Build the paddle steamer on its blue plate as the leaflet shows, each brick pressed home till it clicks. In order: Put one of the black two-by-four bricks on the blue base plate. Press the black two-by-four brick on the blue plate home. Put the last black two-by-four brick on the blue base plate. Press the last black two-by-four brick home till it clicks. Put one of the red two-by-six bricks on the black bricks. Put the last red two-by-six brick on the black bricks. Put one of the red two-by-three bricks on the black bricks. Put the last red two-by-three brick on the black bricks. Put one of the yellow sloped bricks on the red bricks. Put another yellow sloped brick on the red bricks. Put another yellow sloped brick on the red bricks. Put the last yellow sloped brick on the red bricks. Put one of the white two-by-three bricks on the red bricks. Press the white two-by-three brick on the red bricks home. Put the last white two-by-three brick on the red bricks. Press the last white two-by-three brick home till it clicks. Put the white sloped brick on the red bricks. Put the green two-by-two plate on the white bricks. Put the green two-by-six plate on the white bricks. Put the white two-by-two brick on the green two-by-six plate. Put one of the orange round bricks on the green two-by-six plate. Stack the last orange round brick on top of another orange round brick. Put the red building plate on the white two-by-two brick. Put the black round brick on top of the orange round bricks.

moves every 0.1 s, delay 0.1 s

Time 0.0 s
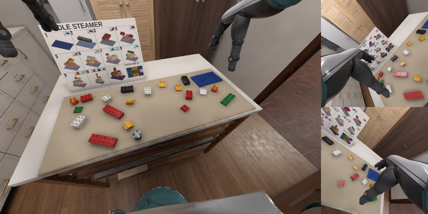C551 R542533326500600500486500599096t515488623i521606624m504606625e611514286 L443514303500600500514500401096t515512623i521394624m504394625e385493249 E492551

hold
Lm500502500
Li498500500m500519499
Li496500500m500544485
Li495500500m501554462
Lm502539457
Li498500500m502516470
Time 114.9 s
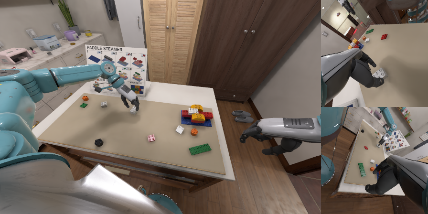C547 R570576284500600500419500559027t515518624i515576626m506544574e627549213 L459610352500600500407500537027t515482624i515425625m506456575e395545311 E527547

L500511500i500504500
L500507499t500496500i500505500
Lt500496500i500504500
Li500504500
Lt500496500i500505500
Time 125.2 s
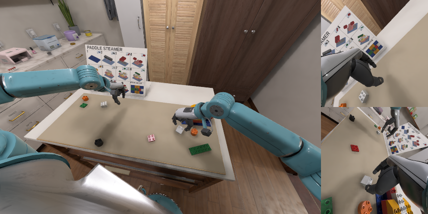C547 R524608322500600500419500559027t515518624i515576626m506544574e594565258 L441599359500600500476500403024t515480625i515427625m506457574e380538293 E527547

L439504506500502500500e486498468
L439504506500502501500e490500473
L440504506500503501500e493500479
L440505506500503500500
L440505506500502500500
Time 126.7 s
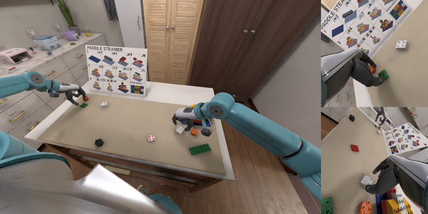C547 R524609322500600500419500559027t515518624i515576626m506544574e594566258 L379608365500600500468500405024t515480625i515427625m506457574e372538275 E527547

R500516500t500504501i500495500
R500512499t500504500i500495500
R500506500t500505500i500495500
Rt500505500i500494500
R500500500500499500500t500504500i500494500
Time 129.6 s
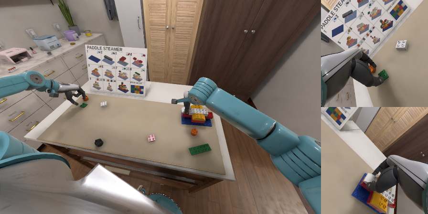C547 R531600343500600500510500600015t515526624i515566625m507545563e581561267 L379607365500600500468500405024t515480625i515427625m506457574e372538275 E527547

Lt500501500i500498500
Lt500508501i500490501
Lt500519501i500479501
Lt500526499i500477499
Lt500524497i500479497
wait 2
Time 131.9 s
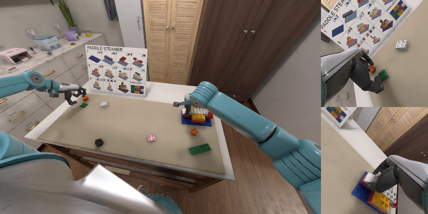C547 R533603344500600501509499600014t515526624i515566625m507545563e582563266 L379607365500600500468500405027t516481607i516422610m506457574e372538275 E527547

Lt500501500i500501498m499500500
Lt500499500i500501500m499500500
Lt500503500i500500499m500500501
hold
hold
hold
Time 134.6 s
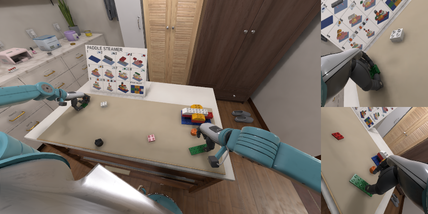C547 R543605299500600501477499597027t515518624i515576625m506544574e611568238 L379621366500600500469500405016t517475606i517433607m506456573e374540280 E527547

R501504497 Lt501492498i502509497m500500497
Lm500500497
Lm500500497
Lm500500497
L500502500500501500500
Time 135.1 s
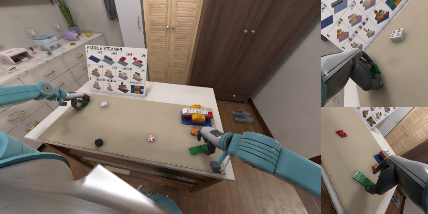C547 R544607298500600500476500597027t515518624i515576625m506544574e612569236 L379620366500600500469500405016t517475606i518433607m506456568e374540280 E527547

Lm500500497
hold
Lm500500497
hold
Lm500499498
R499501501
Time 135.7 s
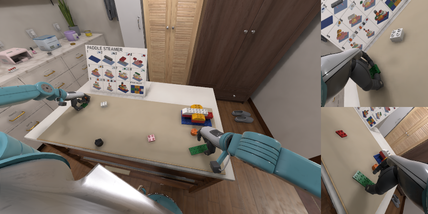C547 R544607298500600500476500597027t515518624i515576625m506544574e612569236 L379620366500600500468500405016t518475607i518433607m506456563e374540281 E527547

hold
hold
hold
L504492499
L511482498
L528477496500499500500e496493487
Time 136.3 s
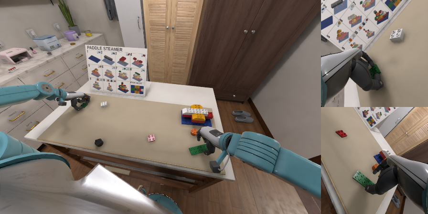C547 R543608298500600500476500597027t515518624i515576625m506544574e612569236 L380618365500600500468500405016t518475607i518433607m506455562e373538278 E527547

L546479493500498500500e497492490
L556485493500497500500e498495494
L560491492
L562493492500498500500
L562495492500498500500
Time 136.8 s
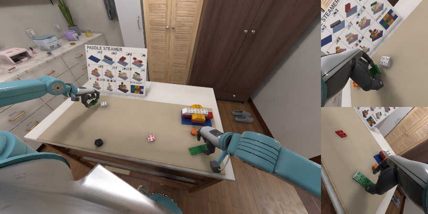C547 R543607298500600500476500597027t515518624i515576625m506544574e612569236 L407610362499600500471500404016t518475607i518433607m506455562e373536277 E527547

L562495493500497499500
L561495492
L562494492500498499500
L562494492500498499500
L562495491500497500500
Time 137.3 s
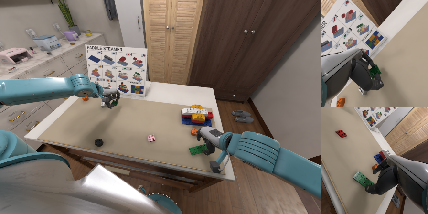C547 R543607298500600500476500597027t515518624i515576625m506544574e612569236 L441607357500600500475500403016t518475607i518433607m506455562e380539293 E527547

L562495491
L562495491500498500500e538503545
L562496491500498500500
L562494492500498500500
L561495492499498500500
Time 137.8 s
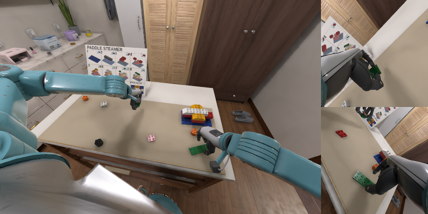C547 R543607298500600500476500597027t515518624i515576625m506544574e612569236 L471604353500600500478500402016t518475607i518433607m506455562e395540312 E527547

L561495492500498499500
L562495491500498499500e561501527
L562494491500498500500e564498522
L562494492501498500500
L562495491500498500500
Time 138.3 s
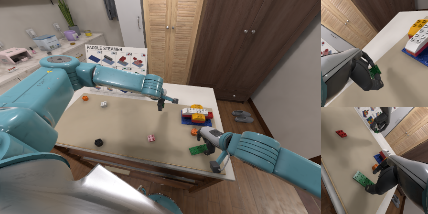C547 R543607298500600500476500597027t515518624i515576625m506544574e612569236 L507601348500600500483500401016t518475607i518433607m506455562e434542329 E527547

L562495491500498500500
L562494491500498499500e564499496
L562495491500498499500e562498491
L561495491501498500500e562499485
R500500500 L561498491501498500500e561501479
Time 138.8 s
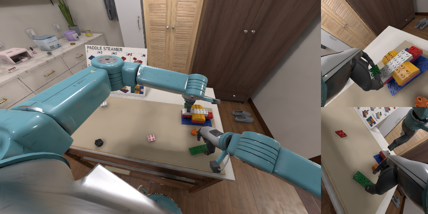C547 R543607298500600500476500597027t515518624i515576625m506544574e612569236 L538599345500600499487499401016t518475607i518433607m506455562e461542329 E527547

L559504492e557504474
L553512493501499499500e552508470
L534519496e534512477
L515522499e515516487
L503516501e503513496
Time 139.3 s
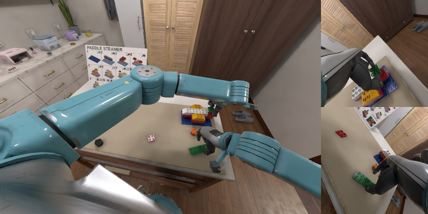C547 R543607298500600500476500597027t515518624i515576625m506544574e612569236 L565602340499600500490500400016t518475607i518433607m506455562e490545315 E527547

L501506501500500499500t500492496
hold
hold
hold
hold
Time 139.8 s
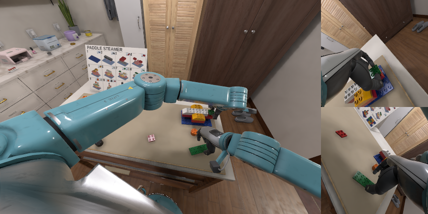C547 R543607298500600500476500597027t515518624i515576625m506544574e612569236 L567607341500600500490500400016t518475607i518433608m506455562e491549314 E527547

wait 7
Rt500499500i500502500 L500500499
Rt500493501i500509501
Rt500482501i500517501
Rt500476500i500524499
Rt500478498i500520497
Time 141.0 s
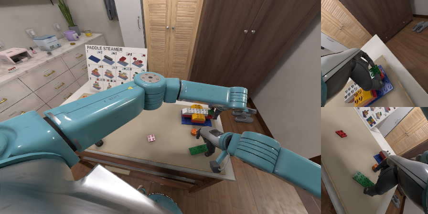C547 R543607298500600500476500597054t515501626i515595626m506544574e612569236 L567606340500600500490500400016t518475607i518433608m506455562e491549314 E527547

hold
hold
hold
hold
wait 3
Rt500506501i500496501 L497501500496501497500
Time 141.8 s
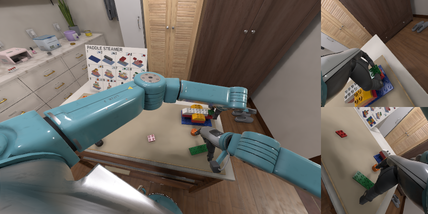C547 R543607298500600500476500597071t515488623i515604624m506544574e612569236 L567607340500600500490500400016t518475607i518433608m506455562e491549314 E527547

Rt500512501i500491501 L494501500492501494500
Rt500514500i500488500 L494501500494501495500
Rt500512496 L497502500
Rt500511490i500496497 L499504499
Rt501512484i500494490 L500505500
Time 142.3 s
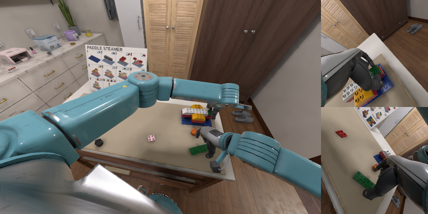C547 R543607298500600500476500597046t515506622i515589625m506544574e612569236 L565607340506600493488493401016t518475607i518433608m506455562e485550318 E527547

Rt501509486i501489482 L500504500
Rt500504492i501490485
Rt499501498i500501501
Rt500506499i500498501m500500499
Rt500501500i500501499m500500501 Li500508498
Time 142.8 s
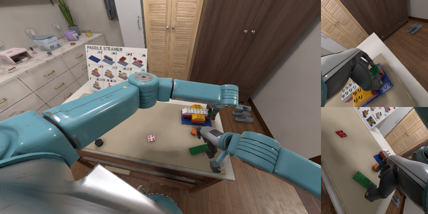C547 R543607298500600500476500597030t516517607i516580613m506544574e612569236 L565608340506600493488493401016t518475607i518433608m506455562e486550317 E527547

Rt500503500i500496496m500500499
Rt501505499i501494497m500500497
Rt501508498i501492496
Ri502492496m500500497
Rt500494501i500504500m500500503
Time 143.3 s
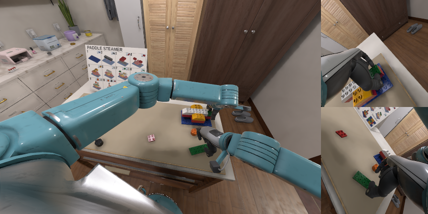C547 R543607298500600500476500597016t517526605i517569606m506544571e612569236 L565608340506600493488494401016t518475607i517433608m506455562e486550317 E527547

L499501500t500494498i501507498
Ri499506501 Lt500498499i500502499
Rm500500501 L500500500t500501500i500499500
Lt500502500
L500499500t500503500i500498500
L501495499504499503500t500503500i500497500
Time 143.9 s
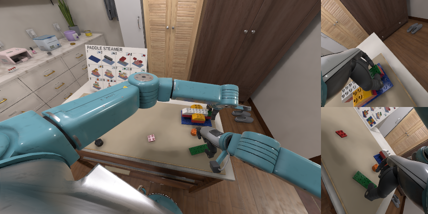C547 R543607298500600500476500597027t517518607i516576607m506544574e612569236 L565608340506600493488493401017t518476607i517432608m506455562e486550317 E527547

L501491498508499506500t499504500i499494500m500500502
L499493498506499505500i499496500m500501506
L496497501t499496500i500504500m500501512
L496500502t500495500
L499502501i501506500m500500505
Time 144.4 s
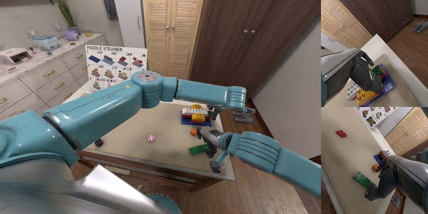C547 R543607298500600500476500597027t517518607i516576607m506544574e612569236 L564605340500600500490500400020t517478607i517430608m506457572e488549316 E527547

Lt501497500i501505500
L500502499
Lt500498500
L500502500t500497500
L500505500t500497500
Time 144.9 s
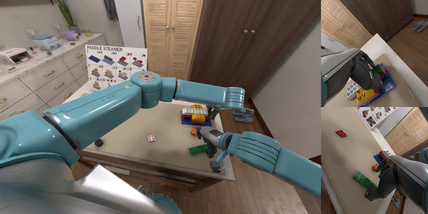C547 R543607298500600500476500597027t517518607i516576607m506544574e612569236 L564606340500600500490500400012t517473607i518436608m506457574e488549316 E527547

L499508499t500500499i500502499
L499510499t500498498i500504498m500500497
L499512499499500501500t500497498i500505498
L499510499m500500497
Li501505500m500500497
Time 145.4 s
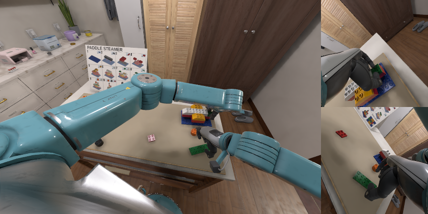C547 R543607298500600500476500597027t517518607i516576607m506544574e612569236 L564608340500600500490500400008t517470605i518437606m506457571e488550316 E527547

Lt501499500m500500497
Lm500500497
Li500504500m500500497
Lt500501500m500500497
hold
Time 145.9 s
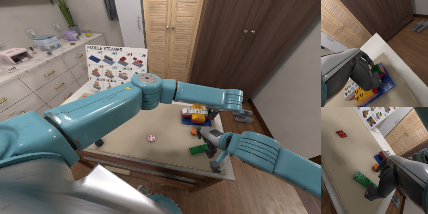C547 R543607298500600500476500597027t517518607i516576607m506544574e612569236 L564608340500600500490500400008t517470605i518437606m506457567e488550316 E527547

Li500503501m500499499
R500502500 Li500502501
R501510500 L499504499i500501500
R501519500 L500499499i500499500m500501501
R501522500 L500495499t500501500i500498500
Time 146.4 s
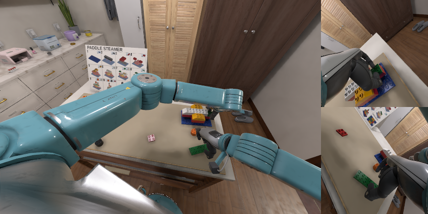C547 R544612298500600500476500597027t517518607i516576607m506544574e612571235 L564608340500600500490500400009t517471605i518438606m506456565e488550316 E527547

R500519500 L499490499t500502500i500497500
R500517500 L496483501500501500500t499503500i499497500
R500514500t500503499i500498500 L490478502500502500500t499504501i499495501m500500504
R500511500t500505499i500495500 L471480506500506500500t500503501m500500506
R500507500t500505500 L453486509500511500500m500500506
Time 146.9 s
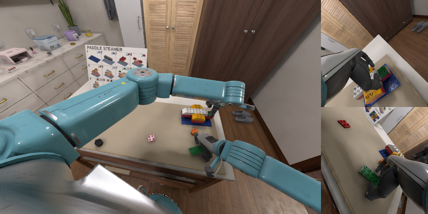C547 R544620298500600500476500597023t517520606i516574607m506544574e610575232 L558599341500600500486500401016t516475606i517432607m506457570e480546321 E527547

Ri500495500 L441493511500513500500i500498501
R499503499499500500500i500496500 L438499511500513501500m500499502e430497520
Ri500496501 L437503511499513501500e427496513
Rt500497500i500496501 L437504511499514501500m500500501e425496505
Ri500496501 L437504511499514500500e425497497
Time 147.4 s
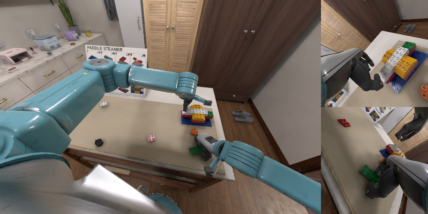C547 R544620298499600501476499597019t516522606i517568607m506544574e610575232 L525598346500600500462500408018t517476606i517430608m506456574e443545330 E527547

Ri500495500 L437503511499514500500e426496489
L437503511499513501500e429496482
Ri500495500 L437503511500513501500e433494475
L438503511500514500500e438493469
Rt500501500i500499500 L438503511499514500500
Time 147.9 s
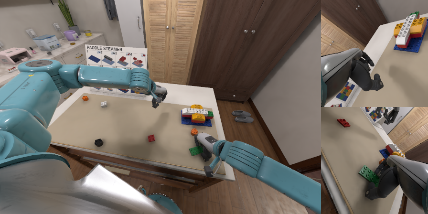C547 R544620298499600501476499597019t516520606i518564607m506544574e610575232 L492600352500600501439500420018t517476606i517430608m506457574e405542319 E527547

Rt501504500i501497499m500500498 L437504511499513500500
R500501498t501508498i501494497m500500497 L437503511500513500500
R500492499t501508498i501493497m500500497 L438503511500513500500
R500481502t501508498i502490497m500500497e503489508 L438503511500514501500
R502469513500504500500i502489496m500500497e500484517 L437503511500514501500
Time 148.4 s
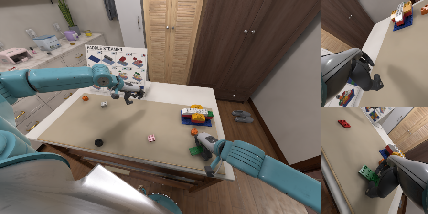C547 R544618298500600500476500597016t517523607i518565608m506544571e610575233 L461601357500600500424500435018t517476606i517430608m506457574e386539302 E527547

R503463524500507500500m500500497e495483524 L438504511500514500500
R504468538500509500500i501490495m500500497e489484530 L438504511500514500500
R505476548500511500500 L438504511499514500500
R506483554500512500500t499507496m500500497 L440505510499514500500
R506488555500512499500 L445506510500513500500
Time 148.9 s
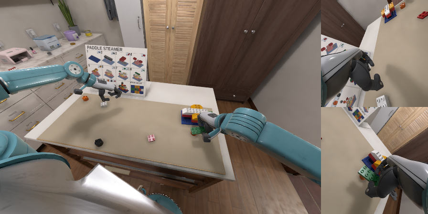C547 R545602316499600500491500600016t518524608i517565608m506544567e607567245 L427603363501600500410500456018t517476606i517430608m506457574e379538291 E527547

R506492553500511499500m500500497 L459510507501510501500
R506495550501510500500 L474512505501506501500
R505500538501508500500 L487508503500503501500
R503506523501505500500t498506496m500501499e487496510
R502506511
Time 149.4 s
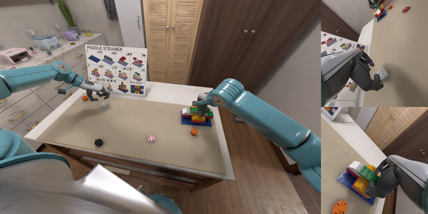C547 R548600341499600499509501600016t518524608i517566608m506544563e592562261 L411607366500600500405500469018t517476606i517430608m506457574e380539294 E527547

hold
hold
hold
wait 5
Lt500501501i499499502
Lt501506509i498492511
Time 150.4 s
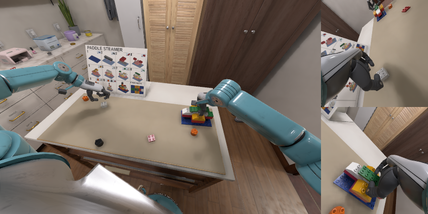C547 R548601342499600500510500600016t517524608i517566608m506545563e592562261 L411608366500600500405500468018t517476606i517430608m506457574e380539294 E527547

Lt502519517i497479517
Lt499529515i499472512
Lt500528507i501479504
Lt499516501
Lt498507499i501494499
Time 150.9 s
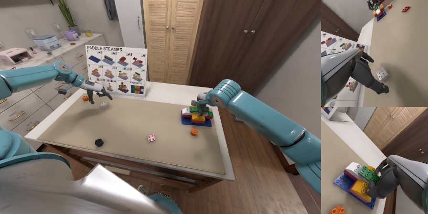C547 R549601342499600500510500600016t517524608i517566608m506545563e592562261 L411608366500600500405500468065t517508624i515399624m506457574e380539294 E527547

Lt498503499i500496499
hold
hold
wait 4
R500502500500499506500 Lt500489502i500512502
R500505500500499512500 Lt500484502i500517502
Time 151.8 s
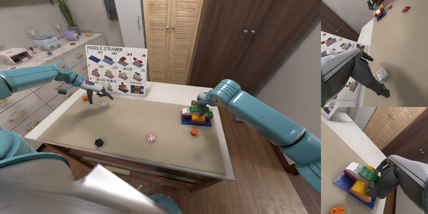C547 R548601342499600500510500600016t517524608i517566608m506545563e592562261 L411608366500600500405500468072t516513623i515394623m506457574e380539294 E527547

R501507500500499510500 Lt500485501i500516501
R501506500 Lt500490500i500512500
R500503500 Lt500491500i500512500
Lt500488500i500510500
Li500505500
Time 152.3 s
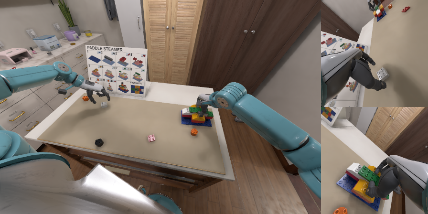C547 R548603342487599500508501600016t517524608i517566608m506545563e594565258 L411608366500600500405500468038t516491625i515420625m506457574e381539294 E527547

Lt500501500i500502500
Rt497506496 Lt500497499i500508499m500500499
Li500501500m500500501
Lm500500501
Lt499499500
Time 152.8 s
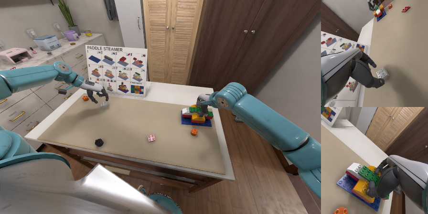C547 R548603342487599500508501600016t517524607i517566608m506545563e594565258 L411608366500600500405500468027t516483624i515426625m506457574e380539294 E527547

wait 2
R500501500t499503498i501494498
R500500500t501500500i500499500
Rt500499500i500501500
R500500500500500499500t500498500i500502500
R499496500500501493500t499497500i500503500
R498492500500502488500t500503499i501497499m500499512
